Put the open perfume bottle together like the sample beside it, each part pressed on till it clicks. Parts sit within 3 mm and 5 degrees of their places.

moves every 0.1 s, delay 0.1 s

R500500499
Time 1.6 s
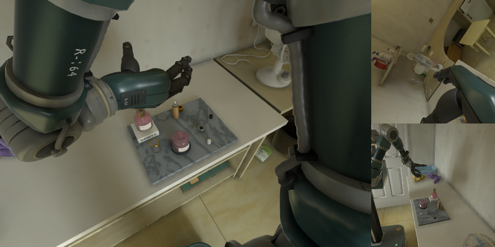C551 R487548327507504600597524493096t515488623i521606624m504606625r487607622l472604602e511483277

Rm500498500
Ri498500500m500481499r500489501l500498501
Ri496500500m500456485r500458494l502476507
R499499498i495500500m502444462r502436467l506446496
Rm502457456r503447447l507438468
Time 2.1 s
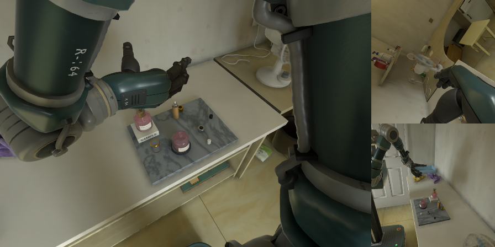C551 R487548327507504600597524492081t515488623i518606624m504563611r488565615l474579609e511483277

Ri498500500m502481467r502475452l504461454
Rl501487464
Rm500499493l501500483
Rm500500496l501500495
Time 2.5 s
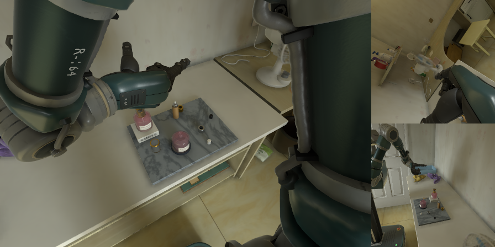C551 R487548327507504600597524492072t515488623i516605624m506544578r490540567l478539563e511483277

R500501499r500500499l501500496
R498504499499499502500l500500498
R494509499496498505500e504503511
R491515498494498509500e507506519
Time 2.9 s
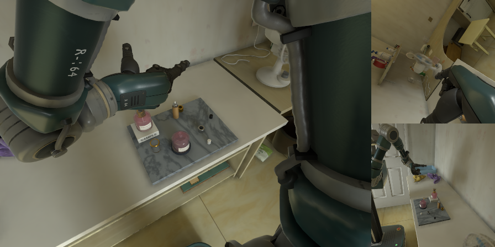C551 R486550327505507600596527493072t515488623i516605624m506544575r490540566l478539560e512483279

R488520498492497513500e509510525
R485525497489497516500e512513530
R482528495486497519500e515517535
R479529493485499523500e518522539
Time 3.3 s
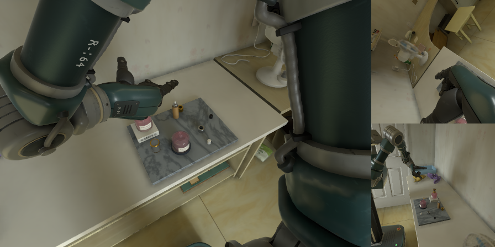C551 R479561325498523597588547490072t515488623i516605624m506544575r490540566l478539560e516489292

R478529491483501527500e521527542
R477527491481503529500e525533544
R478524491480506530500e528539544
R479520493479510532500e532545542
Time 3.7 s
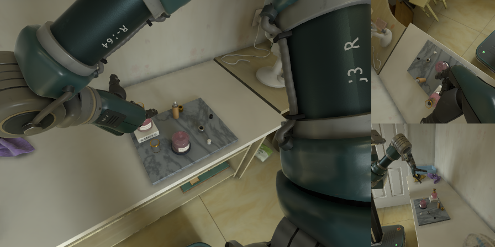C551 R469573321488547588561573469072t515488623i516605624m506544575r490540566l478539560e526503310

R481515496478514533500e536549538
R484511501477518533500e538554533
R488507507477522532500e541556527
R494503514477524530500e543557520
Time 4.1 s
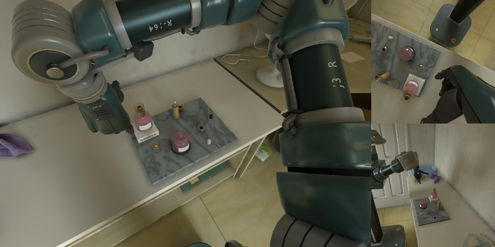C551 R462579321482567572510574433072t515488623i516605624m506544575r490540566l478539560e542524324

R500501521478526528500e545556513
R507501527480528526500e547553505
R514501532481529523500e546549498
R520501534483529521500e545544492
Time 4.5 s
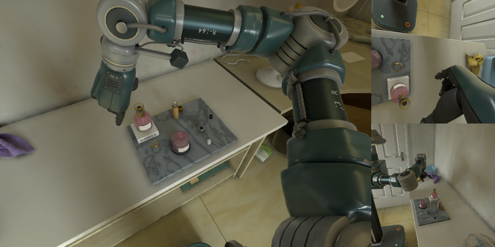C551 R465580332480581556455543422072t515488623i516605624m506544575r490540566l478539560e561547327

R525502535485529518500e542538488
R529503534486527515500
R531503533488525513500e534528483
R532503529491523511500e531525482
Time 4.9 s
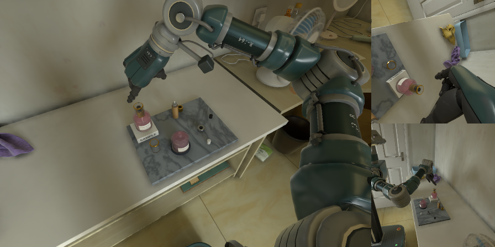C551 R477582347481587545419512442072t515488623i516605624m506544575r490540566l478539560e577561321

R530504525493520509500e526518483
R527502521494517507500e522510485
R522501516496513505500e518507487
R517501511497509504500e513505490
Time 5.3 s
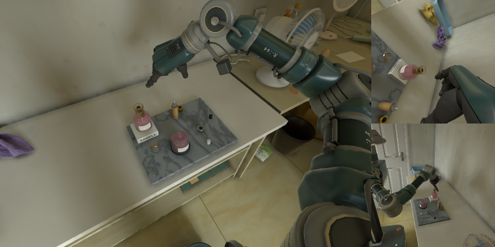C551 R489583357482590541406498465072t515488623i516605624m506544575r490540566l478539560e587566315

R510500506498506502500e509504493
R504500502
hold
R499500498501500500500
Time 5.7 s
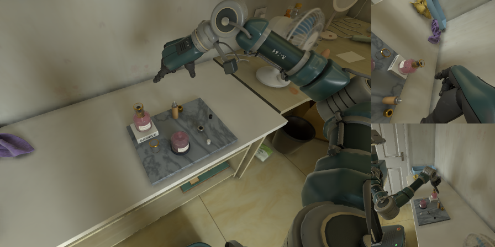C551 R492584359483590540405495470072t515488623i516605624m506544575r490540566l478539560e589567313

hold
hold
R500502499t500506501i499495501
R499505500t500511501i499489501
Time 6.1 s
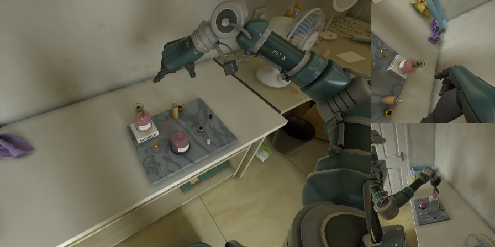C551 R492584359483590541405495470071t515489623i515604624m506544575r490540566l478539560e589567313

R499508500500501500500t500512501i500489501
R498510501t500513500i500488500
R498512501500501500500t500513500i500487500
R498515501500501500500t500513500i500487500
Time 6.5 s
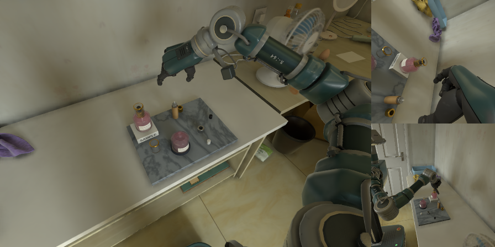C551 R491588360483590541404495471046t515505624i515588625m506544575r490540566l478539560e589569312

R498517501500502500500t500514500i500487500
R498518502t500509500i500492500m500500499r500501499
R498519502500502500500t501526495i502476495m500500497r500500497l501501498
R498519502500502500500t499500500i500498500m500499500r500501500l501500500
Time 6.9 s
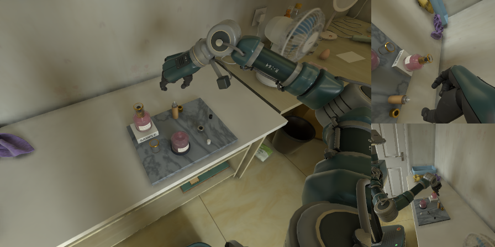C551 R491596362484590541404495474023t515521624i515573625m506544574r490540565l478539559e590571312

R498519501500502500500t500506499i500492499m500499500
R498518502501502500500t500490502i499510502m500500502r500500501l500500501
R498517502501502500500t500495501
R498516501500502500500
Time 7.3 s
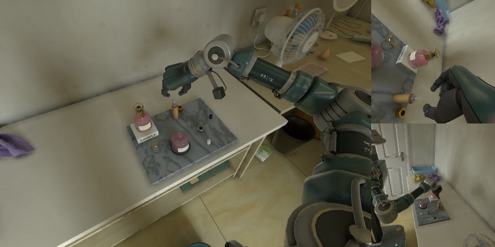C551 R490605363485590542403495477022t515521624i515573625m506543574r490540566l479539560e590574311

R499514500
R499511500
R499508500
R499507500500501500500
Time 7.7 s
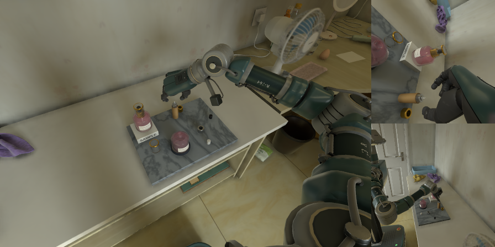C551 R490610363486590541403495478026t515519625i515575625m506544575r490540566l479539560e589576311

R499504500
hold
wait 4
R499499498
R499498497
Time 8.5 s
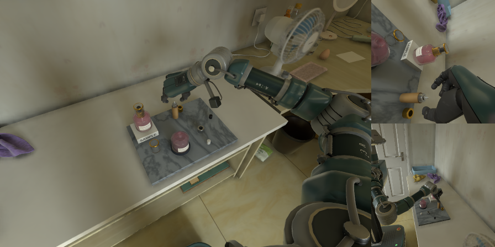C551 R490611364486590541402495479026t515519625i515575625m506544575r490540566l479539560e589576311

hold
hold
R499501499t500502500
R500508500t500506500i500496500
R500514501501499499500
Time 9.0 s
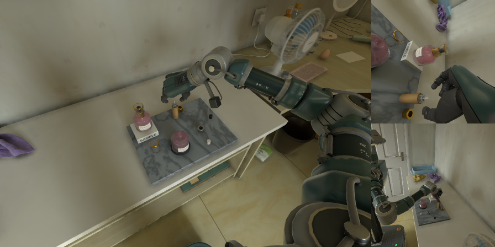C551 R490611363486590541402495479025t515520625i515575625m506544575r490540566l479539560e589577311

R500513500t500505500
R500509499t500505500i500496500
R500504499t500504500i500496500
Rt500504500
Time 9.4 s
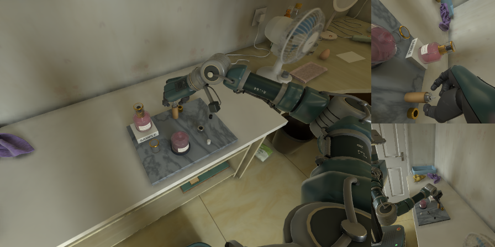C551 R490617364486590542403496478016t515526625i515570625m506544575r490540566l479539560e589578310

Rt500505500i500496500
Ri500496500
Rt500504500
Rt500505500i500496500
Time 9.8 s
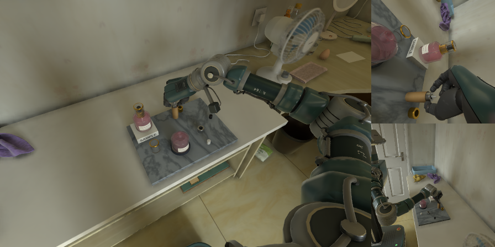C551 R490617364486590542403496478009t515531625i516566625m506544575r490540566l479539560e589578310

Rt500500499i500496500
Ri500496500
Rt500505498i500497499m500500499
Rt501512497i501493497m500500497r500500498l500500498
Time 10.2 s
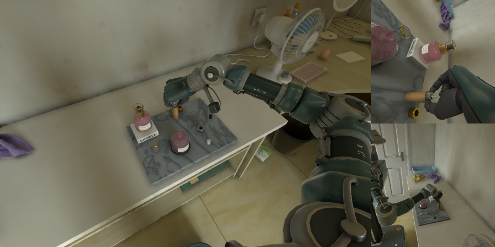C551 R490617364486590542403496478008t515531624i516563626m506544575r490540566l479539560e589578310

R499498499t501516496i501490496r500500497l501500497
R499489498t501513497m500500497
R499476498m500500497r500500497l501501497
R499463498m500500497r500500497
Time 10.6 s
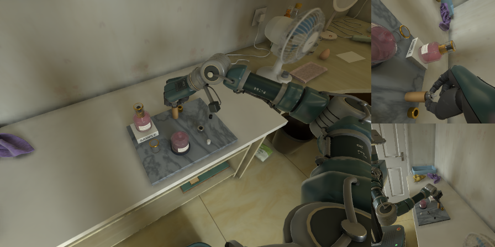C551 R490613364486590542403496478005t515534624i515563625m506544571r490540563l479539557e589577311

R501456496t502512496i502489497m500500497l500500498
R503462481500496500500t502513496m500500497r500500497l500500498
R505473464500491500500m500500497l500500498
R507483453499487500500t501513496i502487496m500500497r500501497l500501498e520488486
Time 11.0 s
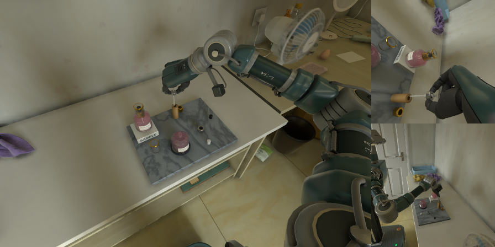C551 R491597359485590542404496474004t515534624i516563625m506544568r490540560l479540554e592571310

R508490450499485500500m500500497l500501498
R507496450500485500500m500500497r500501498
R506500452499486500500
R505504462499489500500m500501498r500501499l500501499
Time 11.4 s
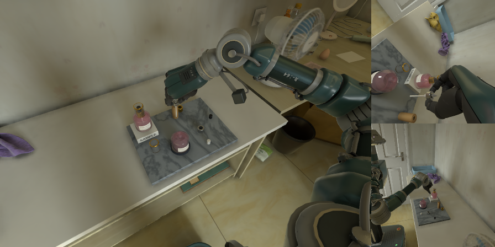C551 R494593338476590538411496454004t515535624i516563625m506544564r490541557l478541552e600568303

R503508474499493500500
R501506486
Rr499502499
hold
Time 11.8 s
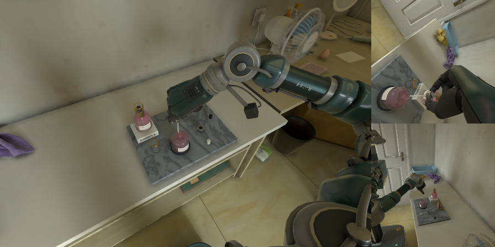C551 R495596329473590534415495447005t515535624i516563625m506545563r490542556l478542551e602567301

hold
hold
R501499500501500499500
R502500500501500498500
R501502500501500498500
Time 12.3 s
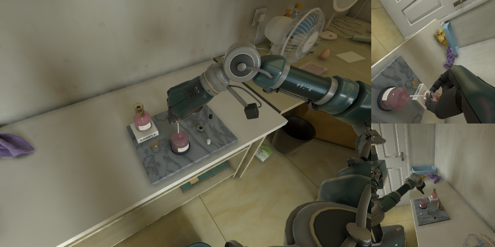C551 R496596329474590535415496447005t515535624i516563625m506545562r489543556l478542551e602567301

R500505499
R500512499
R500519499
R499525499
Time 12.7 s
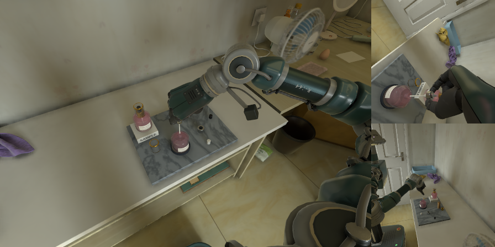C551 R496600329475590535415497447005t515535624i516563625m506545562r489543556l478542551e602568300

R499527499
R499524499
R499518499
R499513498
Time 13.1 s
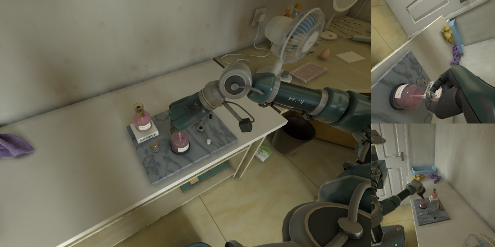C551 R496610329475590535415497447005t515535624i516563625m506545562r489543556l478542551e603570299

R500508498
R500505499
R499504499
hold
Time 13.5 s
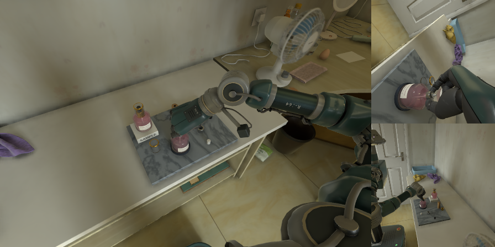C551 R496614329475590535415497447005t514535624i516563625m506545562r489543556l478542551e603571299

hold
Rt502510497i501490497
Rt500503499i500497499
Rt500499500i500501500
